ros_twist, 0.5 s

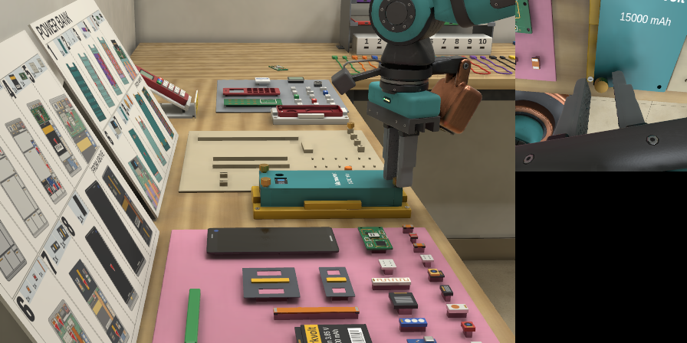R 605 -193 879, 0 0 -100, 53 -85 0, 24. Camera 605 818 1208, 18 -93 -31, -98 -19 1

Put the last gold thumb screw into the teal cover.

twist: {linear: {x: 0.019, y: -0.085, z: 0.110}, angular: {x: 0.00, y: 0.00, z: 0.51}}
gripper: {position: 0.024}
